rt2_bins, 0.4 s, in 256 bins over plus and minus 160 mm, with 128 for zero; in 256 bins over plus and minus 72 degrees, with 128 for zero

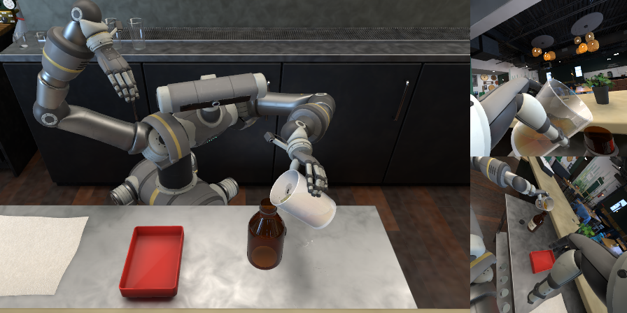R 311 -301 380, 0 0 -100, 100 0 0, 81, tips 13 -10 103, 18 89 104, 3 90 105, -11 90 102, -24 88 86. L 801 -165 248, 37 -75 -54, -76 9 -65, 81, tips 12 11 103, 17 -90 104, 4 -85 106, -11 -84 104, -23 -88 85. Camera 1132 -704 838, -56 55 -62, 71 71 0

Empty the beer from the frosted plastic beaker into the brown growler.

0 128 128 128 128 128 128 0 128 128 128 128 128 128 128 128 128 128 128 128 128 128 128 129 127 128 127 127 126 32 128 128 128 128 128 128 128 128 128 128 128 128 128 128 128
